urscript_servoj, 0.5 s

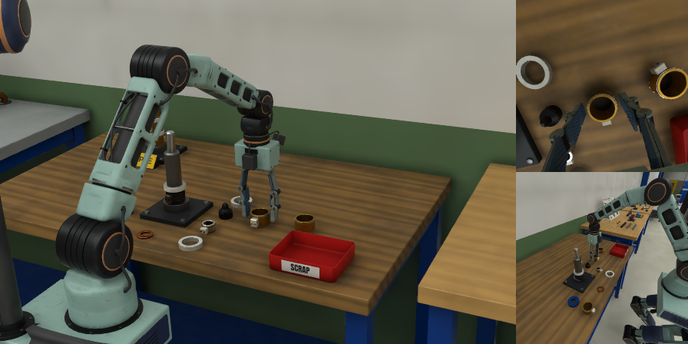R joints 6 34 -2 88 1 59 -7, 570 -72 37, 0 -1 -100, -2 -100 1, 65. Torso joints 218. Base. Camera -905 -821 818, 82 42 -38, 44 -90 -4
servoj([0.1065, 0.5946, -0.0323, 1.5299, 0.0124, 1.0211, -0.1165])
rq_move(134)
set_torso([0.218])
set_base([0.000, 0.000, 0.0000])

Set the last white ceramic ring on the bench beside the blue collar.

servoj([0.0584, 0.3729, -0.0245, 1.7016, 0.0105, 0.9232, -0.0616])
rq_move(116)
set_base([0.000, 0.000, 0.0002])
